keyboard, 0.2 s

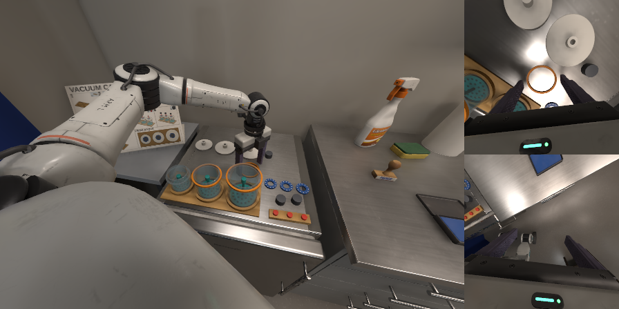R 442 234 -25, 0 100 0, 69 0 -72, 128. L 71 455 433, 0 100 0, 80 1 59, 99. Base. Head 40 42. Camera 479, 0 67 74, 100 0 0

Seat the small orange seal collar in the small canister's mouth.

L> f8
